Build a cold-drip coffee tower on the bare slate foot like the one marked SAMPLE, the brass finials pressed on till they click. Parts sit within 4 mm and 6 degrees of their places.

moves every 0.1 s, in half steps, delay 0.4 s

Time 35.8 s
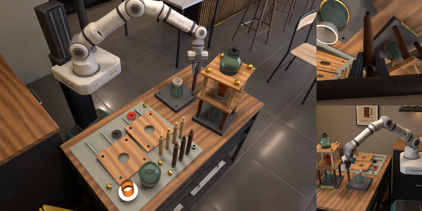C547 R557720520502591459600501506021e471627540

R500520500
R500522500
R500518500
R500510500
hold
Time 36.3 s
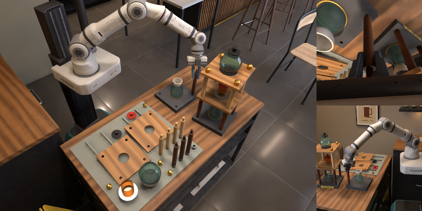C547 R557728520502591459600501506021e473630539

hold
R500500500500500500516
hold
hold
hold
hold
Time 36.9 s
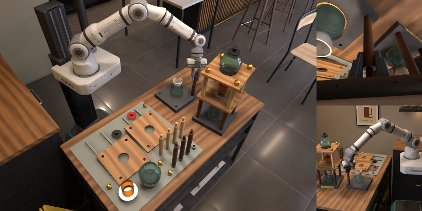C547 R557731519502591459600501506021e475632540

hold
R498494504
R498484508
R499464513
R498440520
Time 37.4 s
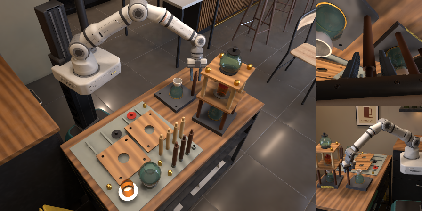C547 R557731519502591459600501506037e475632540

R495418518
R488402505500502500500
R482394490500504500500
R476394478500504500500
R471400466500504500500
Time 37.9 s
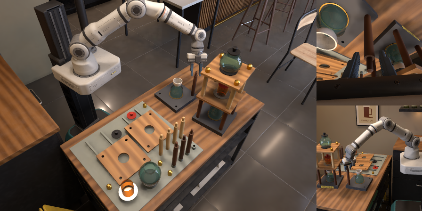C547 R557723522502591459600501506037e472628541

R467406457500504500500
R465412447500504500500
R464418437500504500500
R463426427499504502500
R463436418499504502500
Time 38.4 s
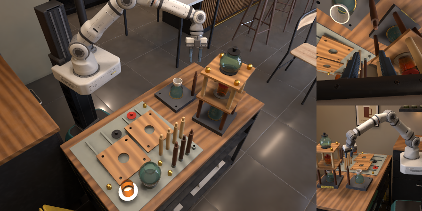C547 R551694518501591459600500503037e462616539

R468448409500504500500
R470460401500504500500
R475476397499504502500
R481492394499504502500
R488508393500504500500
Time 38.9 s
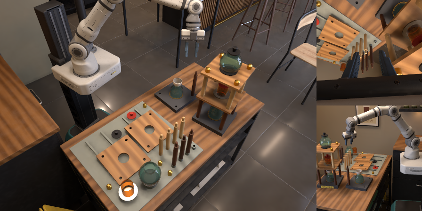C547 R543675501499591459600500500037e451606531

R494522391498504499500
R501534395498504499500
R505544400500504500500
R509552405500504500500
R509560409498504499500
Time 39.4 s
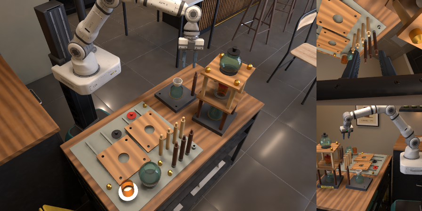C547 R537671470498592460600501495037e449606520

R512566415498504499500
R513570418500504500500
R513576423
R513578432498502499500
R510574444498502499500
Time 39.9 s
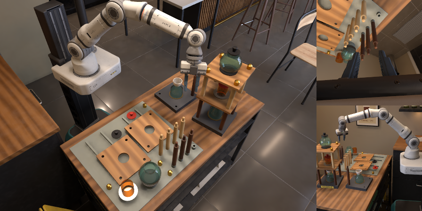C547 R539685443496592460600500491037e456616507

R506566460
R503550474500502500500
R501532487
R500516496
R499506497
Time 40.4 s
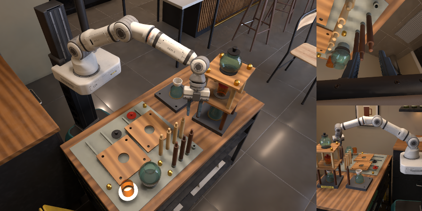C547 R542703426495592460599501489037e465633494

hold
hold
hold
R499506497
R498516495
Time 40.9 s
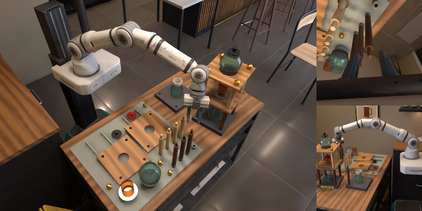C547 R543711422495592460599501488037e467639491

R498530487
R497542480498500499500
R496550477
R496554477
R498548478
R496542482
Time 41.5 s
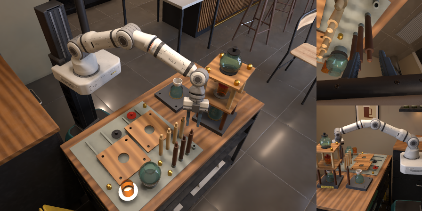C547 R543716420495592460599501488037e467641490

R496530486
R498518492
R499506497
hold
hold
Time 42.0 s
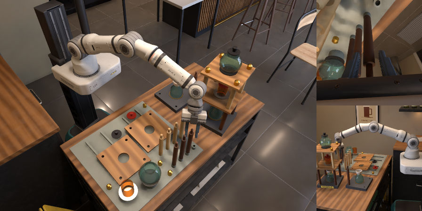C547 R542728415495591460599500488037e469648486

R500500500
R500500500500500500463
hold
hold
hold
hold
